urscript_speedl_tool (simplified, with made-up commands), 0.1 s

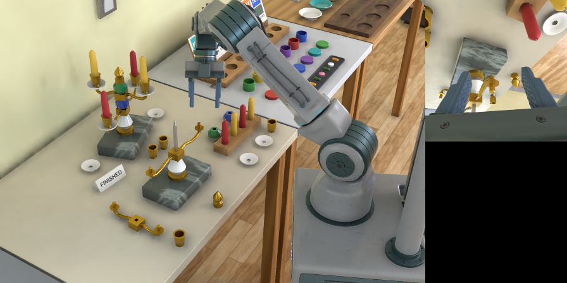R -28 985 1493, -2 88 -47, 100 0 -6, 62. Base. Camera 1153, 0 60 80, 100 1 0

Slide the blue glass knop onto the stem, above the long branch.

speedl(in_tool([0.206, 0.082, -0.005, -0.31, 0.03, -0.65]), a=5)
rq_move(112)
set_base([0.000, 0.000, 0.00])
